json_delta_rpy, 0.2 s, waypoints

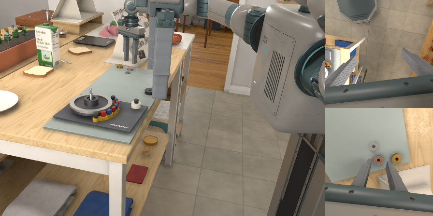R 494 -710 61, 0 0 -100, 73 -68 0, 42. L 459 241 353, 0 0 -100, 0 100 0, 128. Base. Camera 514 784 565, -12 -88 -45, -99 9 7

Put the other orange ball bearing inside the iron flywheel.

{"right": {"position": {"x": 1.0, "y": 2.2, "z": 0.4}}, "left": {"position": {"x": 0.0, "y": 0.3, "z": -0.1}, "rotation": {"roll": -0.1, "pitch": -0.1, "yaw": 0.0}}, "base": {"forward": 0.0, "left": -0.1, "turn_left": 0.0}}
